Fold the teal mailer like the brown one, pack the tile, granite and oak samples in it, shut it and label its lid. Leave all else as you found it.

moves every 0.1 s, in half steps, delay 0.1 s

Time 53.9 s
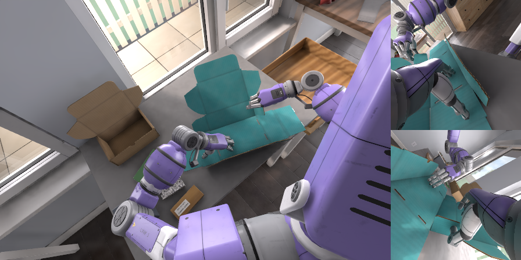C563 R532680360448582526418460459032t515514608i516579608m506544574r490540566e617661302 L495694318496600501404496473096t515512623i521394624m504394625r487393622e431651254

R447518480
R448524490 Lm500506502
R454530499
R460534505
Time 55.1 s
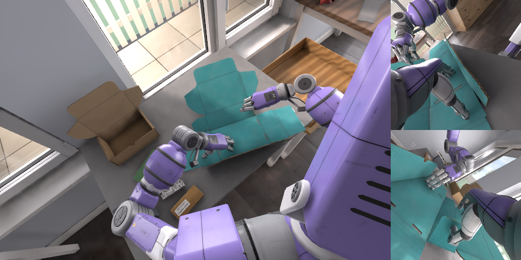C563 R532679360447582522418458461031t515515608i516579608m506544574r490540566e616661302 L495694318496600501404496473096t515512623i521394624m504393625r487393622e431651254

R557498473467498508500
R557500471465496508500e534492484
R555500471465496510500
R555498469465496510500
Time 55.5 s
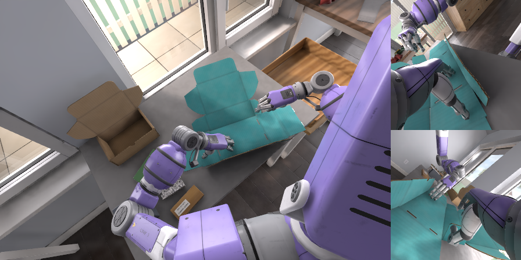C563 R544679353442581501422444471031t515515608i516579608m506544574r490540566e623660299 L495694318496600501404496473096t515512623i521394624m504393625r487393622e431651254

R554498461467498508500
R551498454470498506500
R547496440482500502500
R542492431494502501500
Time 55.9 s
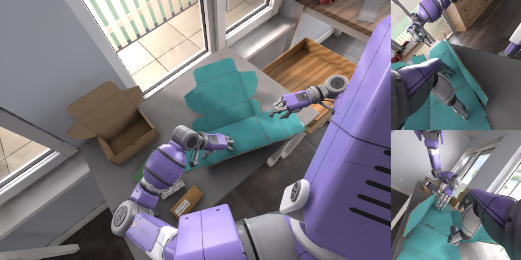C563 R555678342438577485425436482031t515515608i516579608m506544574r490540566e631659291 L495694318496600501404496473096t515512623i521394624m504394625r487393622e431651254

R537492421500504498500
R533492422500504498500e562474428
R520496447
R508498481
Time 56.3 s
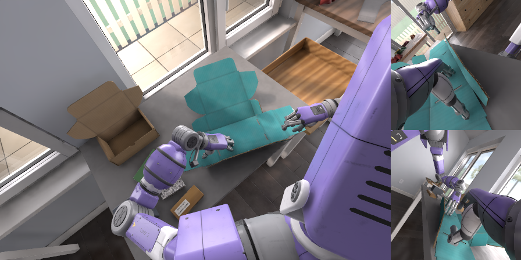C563 R562676328439578487424437484031t515515608i516579608m506544574r490540566e643655278 L495694318496600501404496472096t515512623i521394624m504394625r487393622e431651254

hold
hold
hold
Rt501498504i500503506m500499505r500500501
Rt503491512i501512514m499501521r500498514
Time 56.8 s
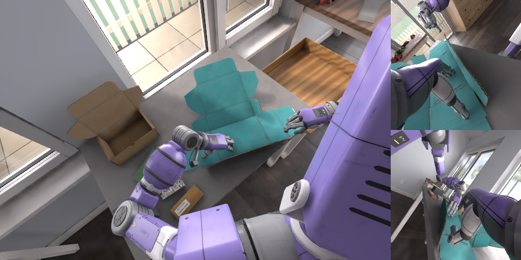C563 R562676328439578487424437484031t515515608i516579608m506544574r490540566e643655277 L495694318496600501404496473096t515512623i521394624m504393625r487393622e431651254

Rt500482515i502521515m498522542r499507537
Rt499478510i504521508m498555543r497544552
Rt498483503i505511501m499552526r498561539
Rt499492499i503504499m500534506r499550515
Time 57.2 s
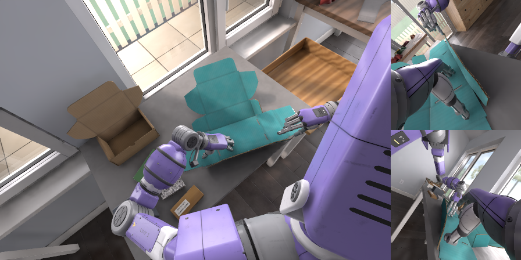C563 R562676328439578487424437484073t516497624i518602625m504567619r489551608e643655277 L495694318496600501404496473096t515512623i521394624m504393625r487393622e431651254

Rt499497499m500517499r500525500
Rm500509500r500512498
hold
Rm500501500
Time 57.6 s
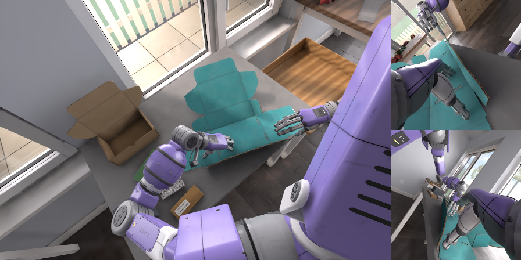C563 R562676328439578487424437484096t515488623i521604625m504605625r487604622e643655277 L495694318496600501404496473096t515512623i521394624m504393625r487393622e431651254

hold
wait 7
R495512476
R489522455
R473518461
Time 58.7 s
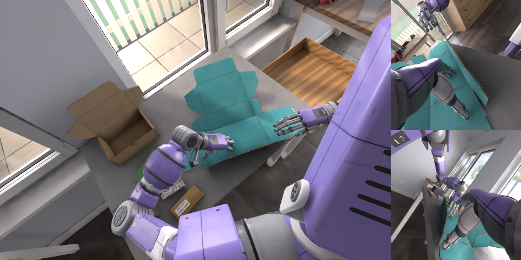C563 R561677326439578487424437484096t515488623i521604625m504606625r487607622e643655276 L495694318496600501404496473096t515512623i521394624m504394625r487393622e431651254

R462506482 Lm499507502
R464498504
R476496519
R482494532
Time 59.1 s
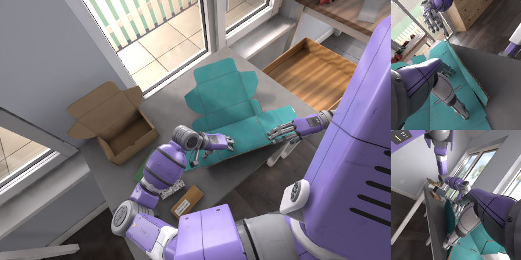C563 R555678322439578487424437484096t515488623i521604625m504606625r487607622e641658275 L495694318496600501404496473096t515512623i521394624m504394625r487393622e431651254

R481492545
R474492549
R465496548 Lm500507503
R459498543
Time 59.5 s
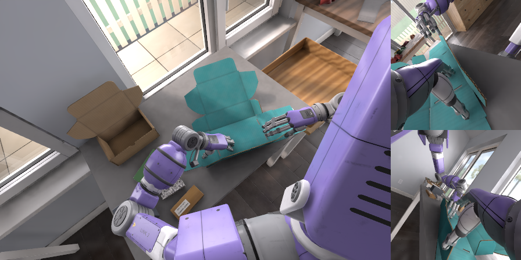C563 R551677329439578487424437484096t516487623i521604625m504606625r487607622e637660281 L495694318496600501404496473096t515512623i521394624m504394625r487393622e431651254

R456498535
R450502524t499502501e468508532 Lm500506503
R447504514
R448508504t498503501
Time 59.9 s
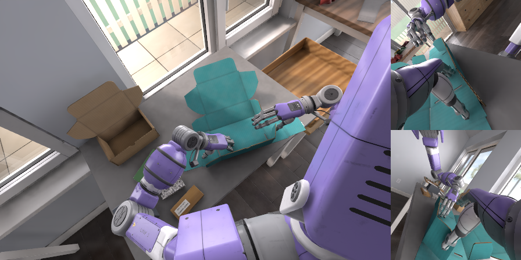C563 R541677336439578486424437484096t516486623i521604625m504606625r487607622e628663291 L495694318496600501404496473096t515512623i521394624m504394625r487393622e431651254

R449512494
R454514483
R457512477
R464512468
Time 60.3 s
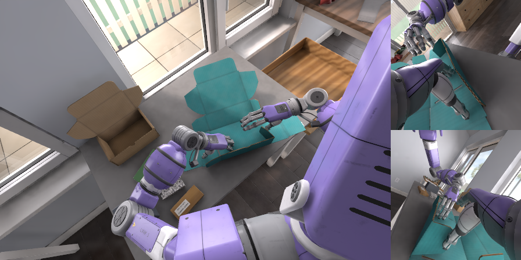C563 R531679334439578487424437484096t514488623i521604625m504606625r487607622e623666291 L495694318496600501404496473096t515512623i521394624m504394625r487393622e431651254

R471514463 Lm500506502
R479514460
R486512463t501501500
R491510477
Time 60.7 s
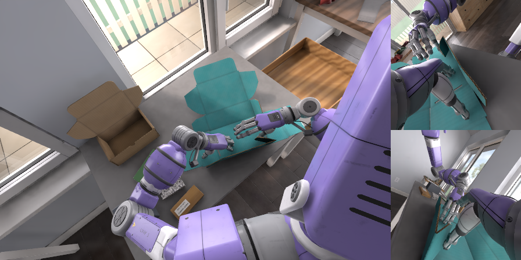C563 R526681328439578487424437484096t514488623i521604625m504606625r487607622e623667288 L495694318496600501404496473096t515512623i521394624m504394625r487393622e431651254

R497504490t502501500
Rt502500500
hold
hold
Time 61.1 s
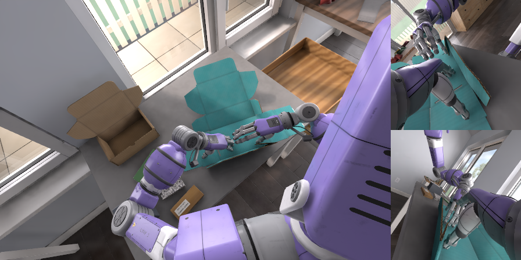C563 R525682324439578487424437484096t515489623i521604625m504606625r487607622e623668286 L495694318496600501404496473096t515512623i521394624m504394625r487393622e431651254

Rt502500500
hold
R508492517
R520478536
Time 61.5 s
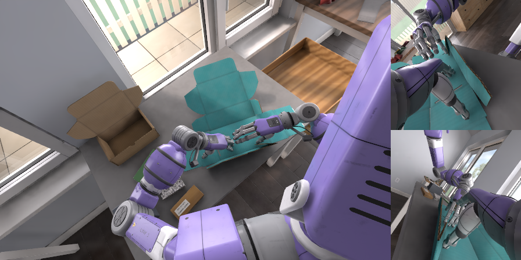C563 R525682324439578487424437484096t515489623i521604625m504606625r487607622e623668287 L495694318496600501404496473096t515512623i521394624m504394625r487393622e431651254

R538468546
R550468544t501501500 Lm500507502
R558474533t499500500
R563482521t499499500e536474498
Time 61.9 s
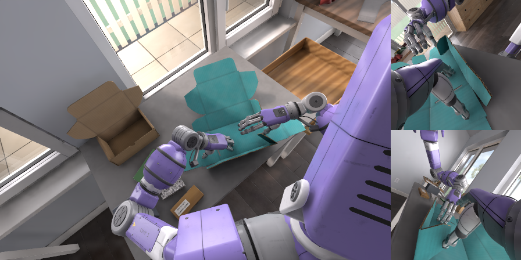C563 R533676333438578487424437484096t516489623i521604625m504606625r487607622e626664290 L495694318496600501404496473096t515512623i521394624m504394625r487393622e431651254

R556500512501496490500 L495504495
R539518507505492477500 L495486495
R525526505506492469500 L490474497498500496500
R516526502508494465500 L482468500504498479500m501500500
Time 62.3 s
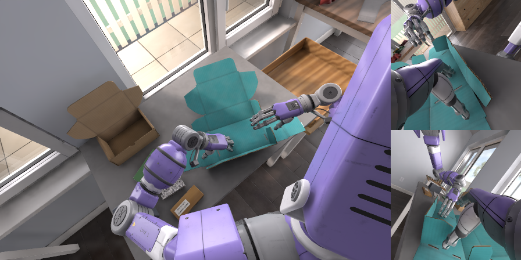C563 R543676335444582487420443481096t515488623i521604625m504606625r487607622e631660291 L494693318494600499404494473096t515512623i521394624m504398627r487393622e431651255

R508522499510496465500 L477470497509496471500m500495499
R502520498510496465500 L475472497510496469500m500494498
R500520496510498465500 L478472499510496467500
R498520496510498465500 L478472499510496467500
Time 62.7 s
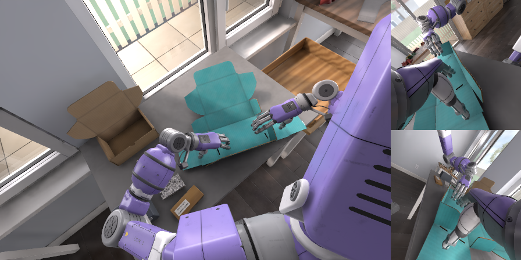C563 R546681335467594491410466475096t515488623i521604625m504606625r487607622e632655296 L491686317512599504405513471096t515512623i521394624m504395626r487393622e427648247

R498520496510498467500 L479474492510496467500
R496520496510498467500 L480478484510496465500
R497522494508498465500 L485482474510496465500
R497522494508498467500 L490484463512494466500
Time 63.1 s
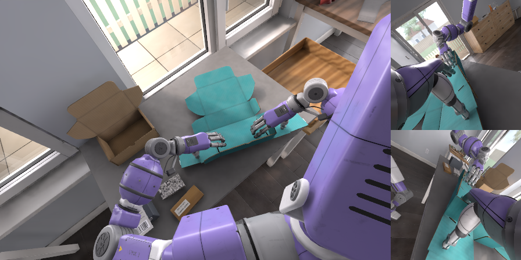C563 R547686335494600498404494472096t515488623i521604625m504606625r487607622e628652303 L487680315538591513414541470096t515512623i521394624m504394625r487393622e425646234

R498528498507498477500 L492486451512494468500
R498536498 L495488442510494469500
R504540500 L499492458507496477500e504492445
R508538499 L500498480
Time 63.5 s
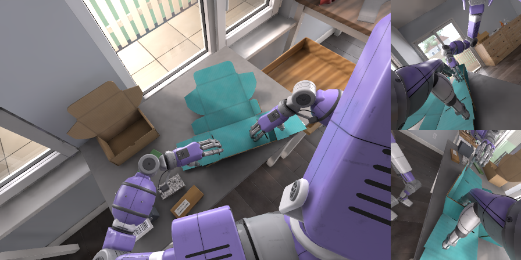C563 R547693334508600502405508471096t515488623i521605625m504606625r487607622e626654304 L486676306557579523427561471096t515512623i521394624m504393625r487393622e425644219

R510528499
R508524499
hold
Rm500497503
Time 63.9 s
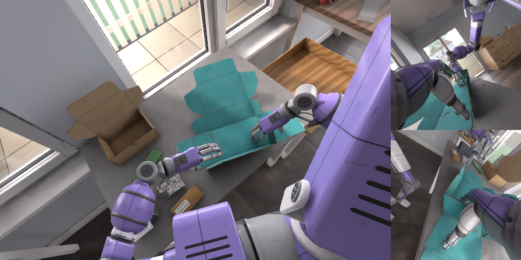C563 R547694335504600502404504471096t515488623i521605624m504608623r487607622e627654302 L486676304558578524428563472096t515512623i521394624m504394625r487393622e425644219

hold
Rm499497504
L500500502
Rm499496504
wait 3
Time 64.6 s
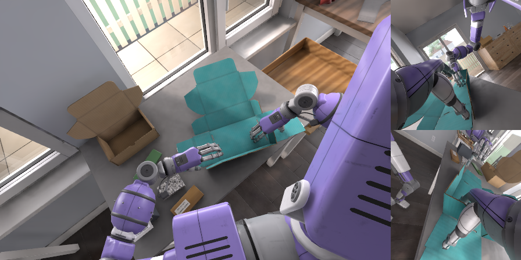C563 R547694335502600502404503471096t515488623i521605625m504607625r487607622e627654302 L486676304558578523428563472096t515512623i521394624m504394625r487393622e425644219

Rm499496502
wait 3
Rm499495502
hold
hold
L518514480500498500500
L538526463
L547520474
L541506505
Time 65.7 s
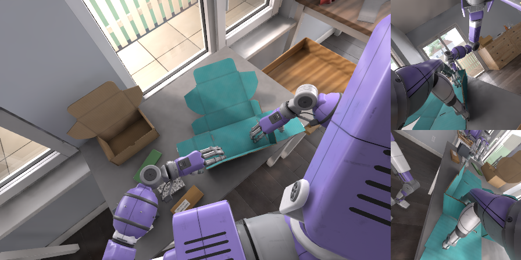C563 R547694334503600502404503471096t515488623i521605625m504607625r487607622e627654302 L491679300558578524428563471096t515512623i521394624m504394625r487393622e426645215

Rm499495503 L525498523
L511494529
L498490536
Rm499494503 L491488547
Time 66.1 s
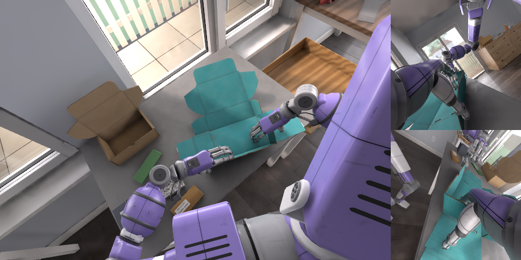C563 R547694334503600502404503471096t515488623i521605625m504607625r487607622e627654302 L496679303558578524428563471096t515512623i521394624m504394625r487393622e427647219

L495488557
L501490558e504516554
L511490557
L519492556
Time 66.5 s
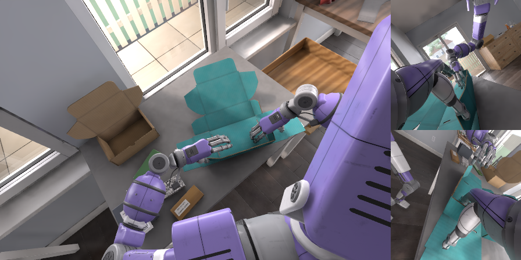C563 R547694334502600502404503471096t515488623i521605625m504607625r487607622e627654302 L495676315558578524428563471096t516514623i521394624m504394625r487393622e428652231

Rm499494502 L528498549500500500500t498498501
L535502540t498497501
L542506531
L545510525t498497501
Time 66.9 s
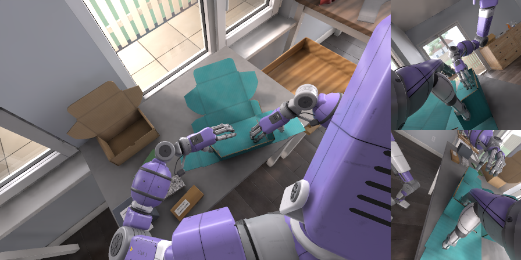C563 R547694334503600502404503471096t515488623i521605625m504607625r487607622e627654302 L500676323558578523428563471096t516514623i521394624m504394625r487393622e431655238

L548512514
L547514505
L548516494
L545518487
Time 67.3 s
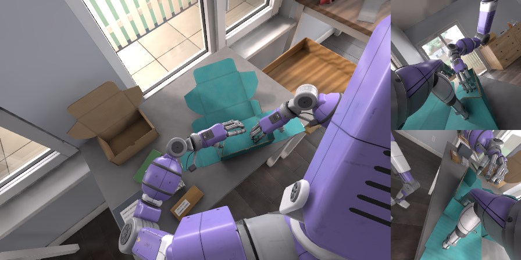C563 R547694334503600502404503471096t515488623i521605625m504607625r487607622e627654302 L511678326558578524428563471096t514512623i521394624m504394625r487393622e436660244

Rm500494503 L540518479
L528512479
L499496494
L467476510t502499500e480480502
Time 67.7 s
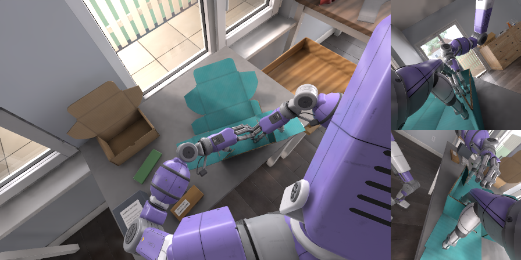C563 R547694334503600502404503471096t515488623i521605625m504607625r487607622e627654302 L518681322558578524428563471096t513512623i521394624m504394625r487393622e437662242

L443466513
L432466504
L432474490t501501500
L435482481t500502500
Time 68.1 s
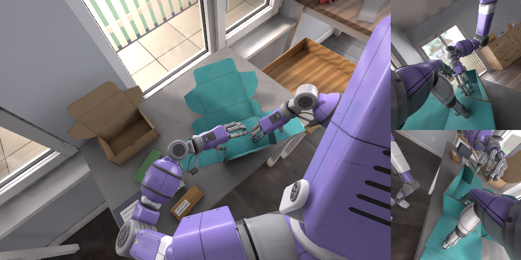C563 R547694335502600502404503471096t515488623i521605625m504607625r487607622e627654302 L508675323558578524428563471096t515510623i521394624m504394625r487393622e433657241

Rm499493503 L433490494497502506500
L427496513495506513500
L431500530504506518500
L438506536514502518500e490482517
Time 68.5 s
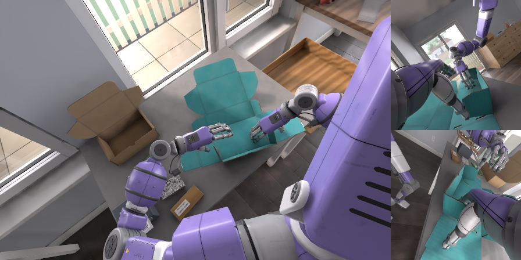C563 R547694334502600502404503471096t515488623i521605625m504607625r487607622e627654302 L494672322555580522425559471096t515512623i521394624m504394625r487393622e428651238

Rm499493502 L446510539521500522500
L451514542525498521500
L455516546527498521500
L457516545527498521500
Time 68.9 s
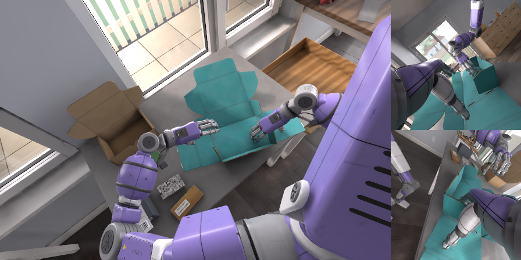C563 R547694334503600502404503471096t515488623i521605625m504607625r487607622e627654302 L482674330544584532417551479096t515512623i521394624m504394625r487393622e427649241

L457516545525498523500
Rm499493503 L459516541525498521500
L475510527516498512500
hold
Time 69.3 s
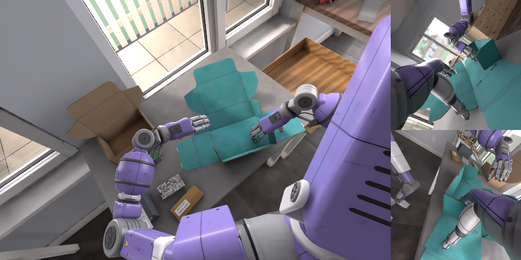C563 R547694334503600502404503471096t515488623i521605625m504607625r487607622e627654302 L472677340530582549409540488096t515512623i521394624m504394625r487393622e428651244

L498500504500500502500
hold
hold
hold
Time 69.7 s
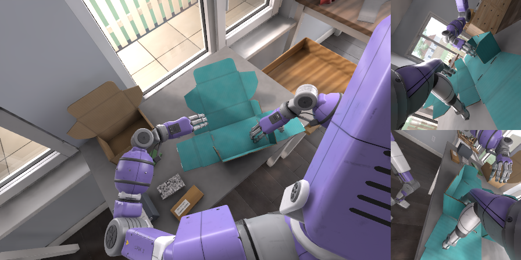C563 R547694334503600502404503471096t515488623i521605625m504607625r487607622e627654302 L471677340528582550409539488096t515512623i521394624m504394625r487393622e428650244

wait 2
Li499500500m500513500r500505501
Li496500500m500539491r500528499
Li495500500m501556468r501560477
Li496500500m502544454r502557452
Lm502520462r506530449
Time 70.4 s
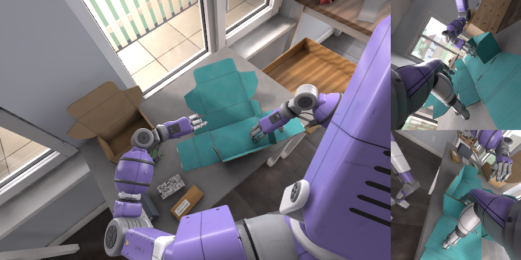C563 R547694334503600502404503471096t515488623i521605625m504607625r487607622e627654302 L471677340529582550409539488074t515512623i516395624m505452593r489454597e428650244

Lr502506474
Lr500501492
Rm500492503 Lr500500496
hold
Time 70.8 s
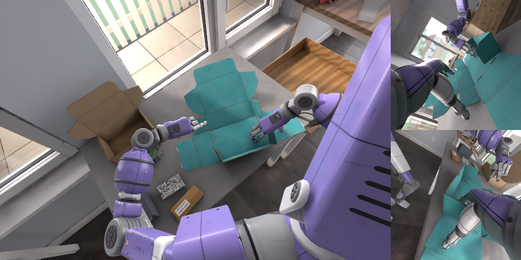C563 R547694334503600502404503471096t515488623i521605625m504607625r487607622e627654302 L471677340529582550409539488072t515512623i516394624m506456575r490460568e428650244

hold
hold
hold
hold
hold
Rm499492503
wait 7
R502522500 L498502500 B500499500
R498522498 L492502499 B500496500
R494522497 L486502500 B500494500
